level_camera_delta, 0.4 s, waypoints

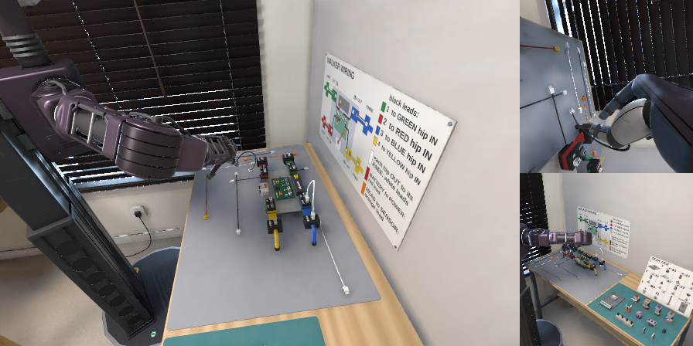R -123 459 692, 39 83 41, -53 -16 83, 3, tips 15 28 104, 13 49 105, 6 38 53, -9 36 47, -18 35 43. Base. Camera 646, -5 60 80, 100 8 0

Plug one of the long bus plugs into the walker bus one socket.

R537514510506500466497t499509498i501491497r500500500l501499500
